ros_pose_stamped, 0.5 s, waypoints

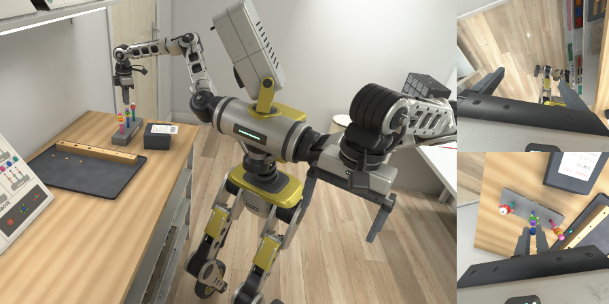R 30 -681 169, 0 0 -100, 39 92 0, 12. L 384 348 374, 0 0 -100, 0 -100 0, 110. Base. Camera 859 404 742, -72 -46 -52, -58 81 10
right_pose: {position: {x: 0.0299, y: -0.6806, z: 0.1692}, orientation: {x: -0.201, y: -0.980, z: 0.000, w: 0.002}}
right_gripper: {position: 0.0125}
left_pose: {position: {x: 0.3845, y: 0.3478, z: 0.3739}, orientation: {x: -1.000, y: 0.000, z: 0.000, w: 0.000}}
left_gripper: {position: 0.1100}
base: {forward: 0.0000, left: 0.0000, turn_left: 0.000}

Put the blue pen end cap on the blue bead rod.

right_pose: {position: {x: 0.0300, y: -0.6804, z: 0.1500}, orientation: {x: -0.203, y: -0.979, z: 0.000, w: 0.002}}
right_gripper: {position: 0.0094}
left_pose: {position: {x: 0.3843, y: 0.3474, z: 0.3741}, orientation: {x: -1.000, y: 0.000, z: 0.000, w: 0.000}}
base: {forward: -0.0006, left: 0.0000, turn_left: 0.000}
